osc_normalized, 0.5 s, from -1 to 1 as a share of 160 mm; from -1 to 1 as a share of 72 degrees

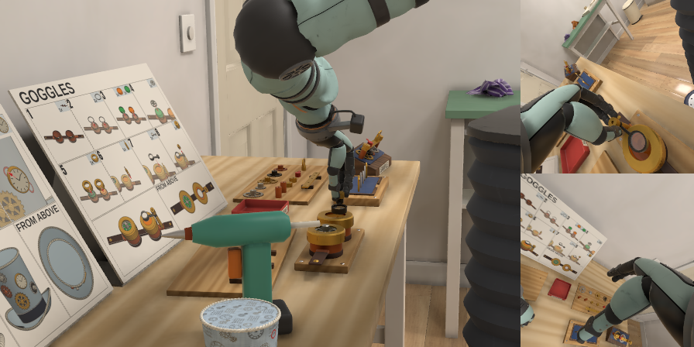R 405 1 407, 0 0 -100, 100 0 0, 81, tips 13 -10 103, 18 89 104, 3 90 105. L 374 67 77, 0 1 -100, -17 99 1, 10, tips 13 -27 105, 20 -50 106, 6 -49 106. Camera -214 1082 374, 57 -79 -22, -81 -58 -3

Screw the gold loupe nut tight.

[0.000, 0.000, 0.000, 0.000, 0.000, 0.000, -1.00, 0.000, 0.000, 0.000, 0.000, 0.000, 0.000, 0.000, 0.000, 0.000, 0.001, -0.004, 0.003, -0.001, -0.002, -0.816, 1.00, 0.007, -0.052, -0.016, -0.004, 0.030, -0.009, -0.007, 0.025, -0.010]
